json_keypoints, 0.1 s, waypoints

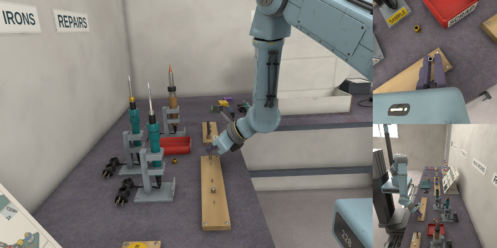R 392 -474 52, 75 -34 -57, -41 -91 1, 8. Base. Camera 411 347 404, 6 -95 -31, -100 -4 -7
{"arm": {"points": [302.5, -433.5, 120.6, 397.8, -461.7, 51.9, 386.4, -487.0, 52.0]}, "base": [0.0, 0.0, 0.000]}

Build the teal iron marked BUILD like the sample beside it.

{"arm": {"points": [305.6, -430.6, 150.0, 399.5, -462.1, 81.4, 390.8, -481.1, 81.5]}, "base": [0.0, -0.5, 0.000]}
